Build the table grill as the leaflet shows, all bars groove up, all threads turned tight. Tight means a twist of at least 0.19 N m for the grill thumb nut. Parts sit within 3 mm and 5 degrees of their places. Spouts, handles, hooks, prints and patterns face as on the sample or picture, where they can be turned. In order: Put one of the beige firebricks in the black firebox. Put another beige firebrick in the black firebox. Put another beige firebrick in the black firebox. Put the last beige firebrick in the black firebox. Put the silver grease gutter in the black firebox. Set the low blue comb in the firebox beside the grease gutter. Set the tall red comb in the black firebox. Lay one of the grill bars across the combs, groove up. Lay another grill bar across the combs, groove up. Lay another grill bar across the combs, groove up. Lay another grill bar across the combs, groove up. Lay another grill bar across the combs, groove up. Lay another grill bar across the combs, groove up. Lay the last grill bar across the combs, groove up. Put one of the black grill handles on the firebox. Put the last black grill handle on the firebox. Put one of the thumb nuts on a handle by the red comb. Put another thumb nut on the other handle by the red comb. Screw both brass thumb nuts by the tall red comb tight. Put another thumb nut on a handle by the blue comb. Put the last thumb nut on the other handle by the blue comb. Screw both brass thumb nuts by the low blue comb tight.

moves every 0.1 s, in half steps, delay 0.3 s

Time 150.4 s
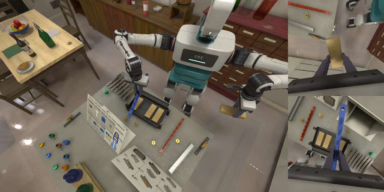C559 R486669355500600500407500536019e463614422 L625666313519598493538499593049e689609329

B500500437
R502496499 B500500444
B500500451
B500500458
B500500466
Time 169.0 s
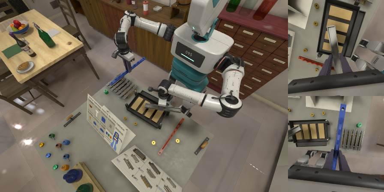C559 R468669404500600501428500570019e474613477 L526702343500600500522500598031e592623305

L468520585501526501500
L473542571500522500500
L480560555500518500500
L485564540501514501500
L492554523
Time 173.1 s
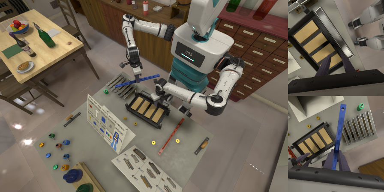C559 R485684388500600501476500597019e472613463 L524716352499600500589501546044e582630310

R537528469500534500500 L527498441500536500500
R537528466500534500500e507498454 L527498444500536500500
R537528466500534500500e508500453 L527498444499536499500
R537528469500534500500e509504451 L527500444499538499500
R537530469499534499500e511506453 L526500442500538500500
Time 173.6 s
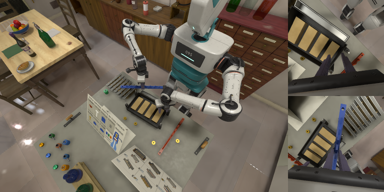C559 R495693379500600500509500600019e472614451 L532715337499600500599501513044e595630302

R537528466499534499500 L526500442500536500500
R535528467500532500500 L526498442500536500500
R534530469500530500500 L527500444499536499500
R527532476500526500500 L527500444499536499500
R516532485499516499500 L526500442500536500500
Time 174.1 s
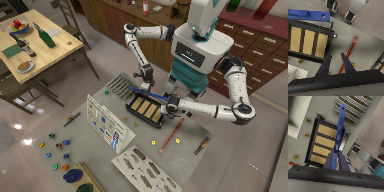C559 R505702370501600500541500591019e475616438 L539715321500600500598500479044e607630298

R508526494 L526500445499536501500e538494494
R504510498500502500500 L525500447499534501500
L521498454499530499500
R500496500 L517500467499522499500
L509500481500512500500
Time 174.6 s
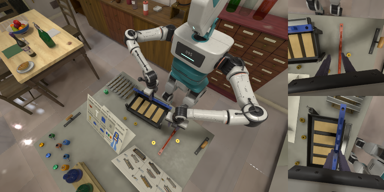C559 R510711365501600500555500584019e477620430 L546715305499600500585501447044e618630295

L504500493500504500500
hold
L500498500
hold
hold
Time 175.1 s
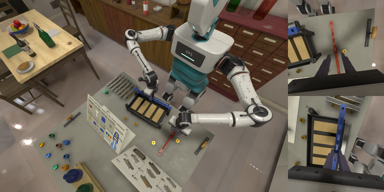C559 R510711365501600500555500583019e477620429 L549715299500600500577500436044e623630295

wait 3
L496516502
L493532502
L494544500
L497548500
L500548500
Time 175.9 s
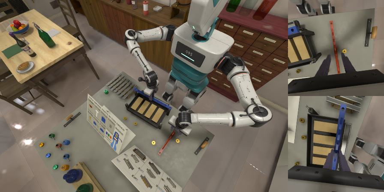C559 R510710365501600500555500583019e477620429 L549716299500600500577500436044e622630295

L501548501
L501544501
L500536500
L501522499
hold
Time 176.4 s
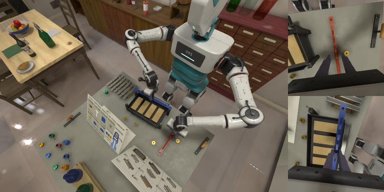C559 R510710365501600500555500583019e477620429 L548729299500600500577500436044e619636295

L500500500
hold
L499502501
L499512501
L500526500
L500536500
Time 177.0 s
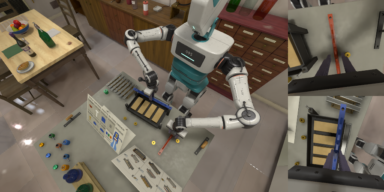C559 R510711365501600500555500583019e477620429 L548734299500600500577500436044e618639295

L500538500
L501532501
L500522500
L500512500
hold
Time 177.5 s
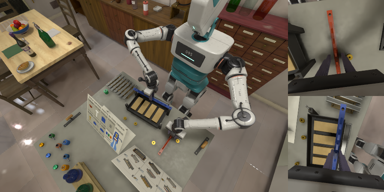C559 R510711365501600500555500583019e477620429 L548742299500600500577500436044e616642296

hold
L500500500500500500460
L500500500500500500460
L500500500500500500460
L500498500500500500469
hold
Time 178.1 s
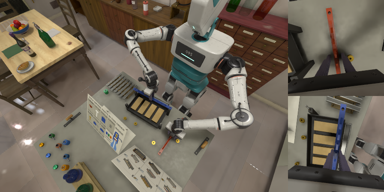C559 R510710365501600500555500583019e477620429 L548744299500600500577500436042e616644296

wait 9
R500496500499500501500
hold
hold
hold
hold
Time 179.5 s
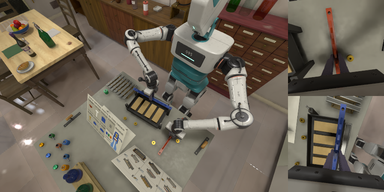C559 R510710365500600500555500583019e477620429 L548744299500600500577500436019e616644296

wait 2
R501500501
R501504501
R501508501
R501508501
R500508500
R500508500
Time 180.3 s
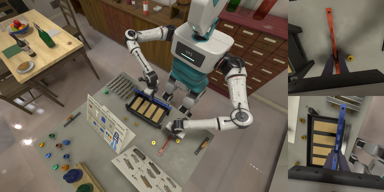C559 R510711365500600499555500583019e477620429 L548744299500600500577500436019e616644296

R500510500
R501510501
R501508501
R500506500
R500508500
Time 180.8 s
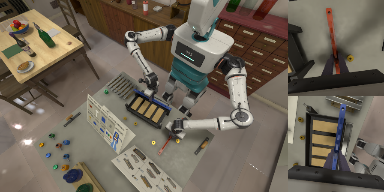C559 R510715365500600499555501583019e477622429 L548744299500600500577500436019e616644296

R500508500
R500508500
R500508500
R501508501
R503508500e501498499
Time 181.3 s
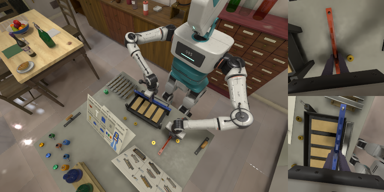C559 R510718365500600499555500583019e477624428 L548744299500600500577500436019e616644296

R501508499e503500497 Le497494500
R500506500e500502500
R500506500e499504501
Re500500500
R500498500 L500500500
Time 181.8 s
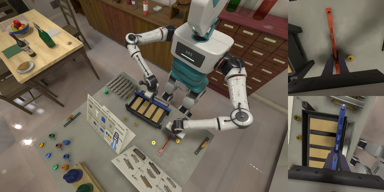C559 R510721365500600499555501583019e477625427 L548744299500600500577500436019e615644296

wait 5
R500498500500500500514
R500500500
hold
hold
hold
hold
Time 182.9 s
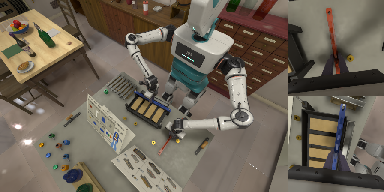C559 R510721365500600499555500583019e478625427 L548744299500600500577500436019e615643296

hold
R499486501 L500488500
R499466501500500500495 L499468501500498500500
R496450504500504500500 L490440505500494500500
R488442510500512500500 L482420511500488500500
R477454517501524499500 L474404517500480500500
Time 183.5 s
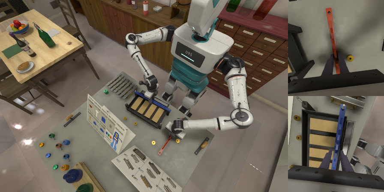C559 R510720365500600499555500583033e477625428 L548744299500600500577500436019e616643296

R468474523501532499500 L470400521500474500500
R464490527500536500500 L464398524500472500500
R463496528500536500500 L464402524500470500500e475454507
R462496527500538500500e492490536 L463418526500468500500e468460508
R462496527501538501500 L460444526500466500500e462472512
